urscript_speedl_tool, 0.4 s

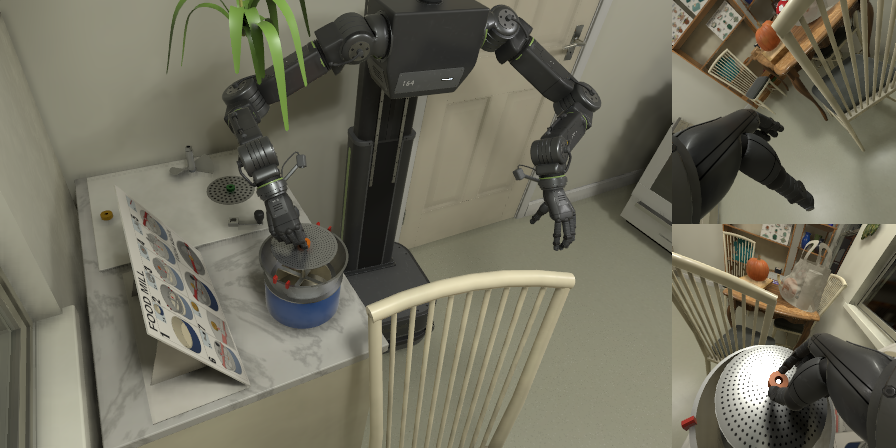R -29 698 745, 40 92 6, 18 -2 -98, 10, tips 13 23 104, 13 54 105, 5 38 53, -9 36 47, -18 35 42. L 567 765 882, 0 100 0, -33 0 94, 81, tips 13 10 103, 18 -89 104, 3 -89 105, -11 -90 102, -24 -88 86. Base. Camera 898, 4 65 76, 100 -6 0

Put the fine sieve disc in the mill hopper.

speedl(in_tool([-0.047, -0.004, 0.107, 0.00, 0.00, 0.00]), a=5) # right
rq_move(255) # right
set_thumb([0.000, 0.000, 0.000]) # right
set_index([0.000, 0.000, 0.000]) # right
set_middle([0.000, 0.000, 0.000]) # right
set_ring([0.000, 0.000, 0.000]) # right
set_little([0.000, 0.000, 0.000]) # right
speedl(in_tool([0.000, 0.000, 0.000, 0.00, 0.00, 0.00]), a=5) # left
rq_move(0) # left
set_thumb([0.000, 0.000, 0.000]) # left
set_index([0.000, 0.000, 0.000]) # left
set_middle([0.000, 0.000, 0.000]) # left
set_ring([0.000, 0.000, 0.000]) # left
set_little([0.000, 0.000, 0.000]) # left
set_base([0.000, 0.000, 0.000])
